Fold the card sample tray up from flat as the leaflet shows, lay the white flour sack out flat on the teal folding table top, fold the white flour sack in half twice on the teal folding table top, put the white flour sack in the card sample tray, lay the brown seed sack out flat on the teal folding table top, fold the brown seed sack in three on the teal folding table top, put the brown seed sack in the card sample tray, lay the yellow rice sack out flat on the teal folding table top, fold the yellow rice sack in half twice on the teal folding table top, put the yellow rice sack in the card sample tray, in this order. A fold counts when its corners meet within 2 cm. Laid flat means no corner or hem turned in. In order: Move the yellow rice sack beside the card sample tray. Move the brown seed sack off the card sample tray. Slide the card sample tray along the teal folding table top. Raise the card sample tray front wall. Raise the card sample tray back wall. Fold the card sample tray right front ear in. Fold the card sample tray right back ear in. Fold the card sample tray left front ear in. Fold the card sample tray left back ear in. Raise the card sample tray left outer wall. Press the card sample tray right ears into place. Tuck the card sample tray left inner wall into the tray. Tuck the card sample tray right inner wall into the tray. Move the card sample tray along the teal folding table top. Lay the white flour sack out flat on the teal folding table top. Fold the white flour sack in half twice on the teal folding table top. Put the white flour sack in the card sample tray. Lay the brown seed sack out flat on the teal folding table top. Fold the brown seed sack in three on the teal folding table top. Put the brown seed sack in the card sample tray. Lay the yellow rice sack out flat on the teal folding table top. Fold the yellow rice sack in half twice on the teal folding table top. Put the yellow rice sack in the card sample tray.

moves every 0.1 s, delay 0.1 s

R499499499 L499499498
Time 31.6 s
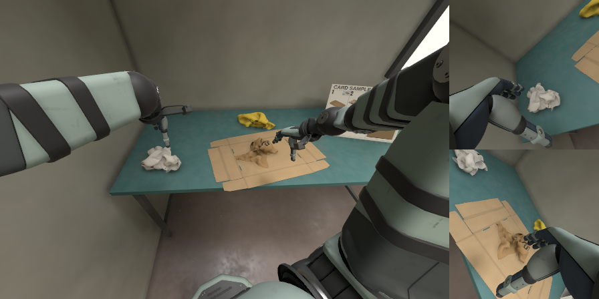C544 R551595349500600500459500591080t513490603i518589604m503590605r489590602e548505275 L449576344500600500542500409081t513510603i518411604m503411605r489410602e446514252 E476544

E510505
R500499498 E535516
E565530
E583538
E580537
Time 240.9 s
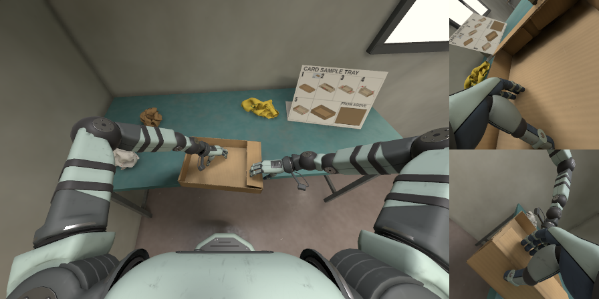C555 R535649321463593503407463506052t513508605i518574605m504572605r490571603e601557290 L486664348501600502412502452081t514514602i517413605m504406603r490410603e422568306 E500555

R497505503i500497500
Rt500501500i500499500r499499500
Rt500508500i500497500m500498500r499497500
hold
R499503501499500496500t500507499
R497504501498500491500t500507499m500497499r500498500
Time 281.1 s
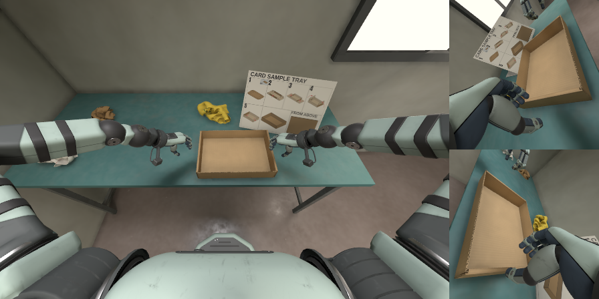C555 R553629339494600507425491566040t513513604i518565606m503565605r489566602e599534278 L452630338506600507426509433040t513487605i518434605m503435605r490434602e390548277 E500555

R499481485503527503500 L474481486502473496500
R500488490502517502500 L484488490501483498500
R500495496
R501500501
hold
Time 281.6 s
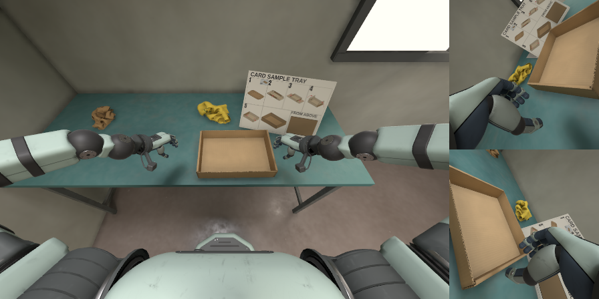C555 R553622335493599512450486585040t513513604i518565606m503565605r489566602e602529269 L443623334507599512451514414040t513487605i518434605m503435605r490434602e381549263 E500555

hold
hold
R499498497 L499498497
L499498498
R500499499
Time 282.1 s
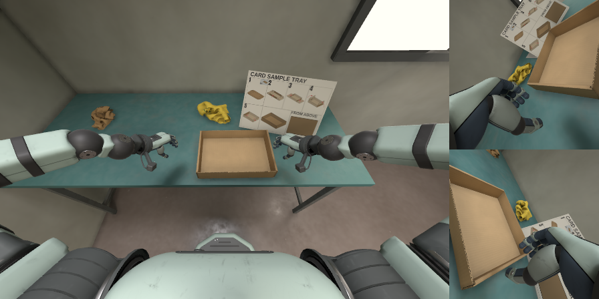C555 R553622334493599512450486585040t513513604i518565606m503565605r489566602e602528269 L443623333507599512451514414040t513487605i518434605m503435605r490434602e381548263 E500555

hold
hold
hold
R500497498 L500497498
R500491498e500493500 L500491498e500494500
R501483499e500485501 L500483499e500485501
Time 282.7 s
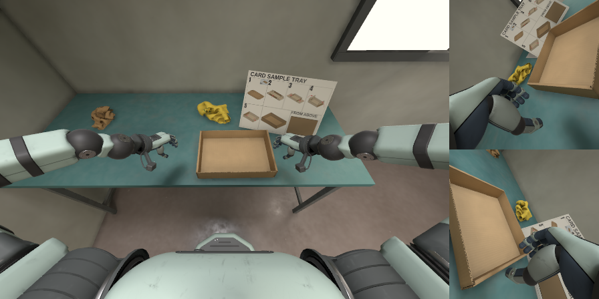C555 R553622334493599512449486585040t513513604i518565606m503565605r489566602e602528268 L443623333507599512451514414040t513487605i518434605m503435605r490434602e381548262 E500555

R500476499e499478500 L500476499e501478501
R500475499e499477499 L500474499e501477500
R500477498e499479500 L500476498e501478500
R500479499e499480501 L500479499e501480501
R501481499e499481502 L500482499e501481502
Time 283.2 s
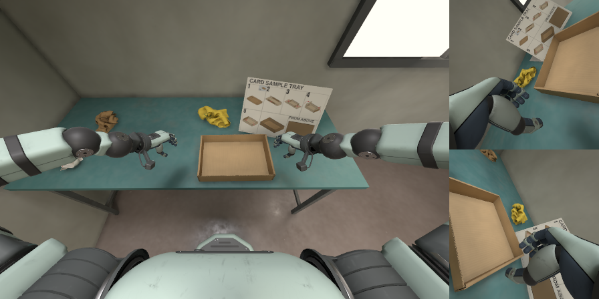C555 R553620334493599512449486585040t513513604i518565606m503565605r489566602e601527267 L443621333507599512451514414040t513487605i518434605m503435605r490434602e380548262 E500555

R501482499e500482502 L500482499e501481502
R500485499e501484504 L501484499e501482503
R500491499e501490506 L501491499e501488503
hold
R500500499
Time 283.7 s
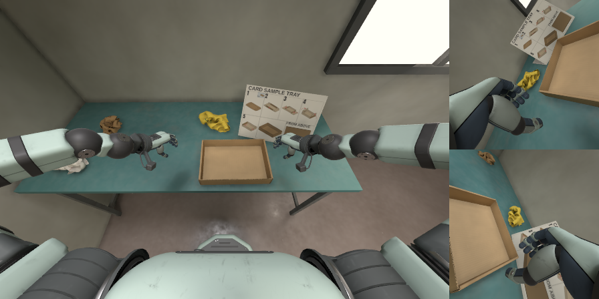C555 R553622334493599512449486585040t513513604i518565606m503565605r489566602e602528269 L443623333507599512451514414040t513487605i518434605m503435605r490434602e381549262 E500555

hold
hold
hold
B500503500
B501510500
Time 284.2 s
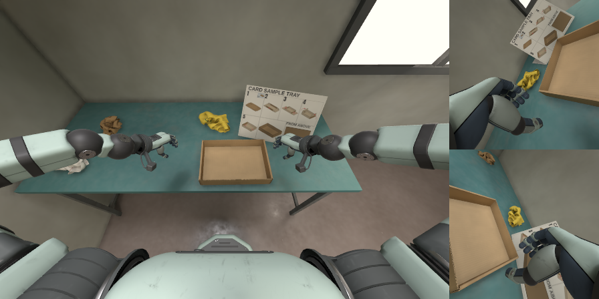C555 R553622334493599512449486585040t513513604i518565606m503565605r489566602e602528269 L443623333507599512451514414040t513487605i518434605m503435605r490434602e381549262 E500555

B501519500
B501527499
B502535499
B503542500
B503548500
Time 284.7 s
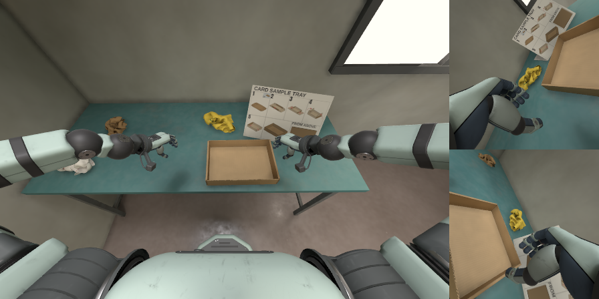C555 R552622334493599512449486585040t513513604i518565606m503565605r489566602e600528269 L442623333506599512451514414040t513487605i518434605m503435605r490434602e379549262 E500555

L499499499 B503553499
B503558499
B504561499
B504563499
B504563499
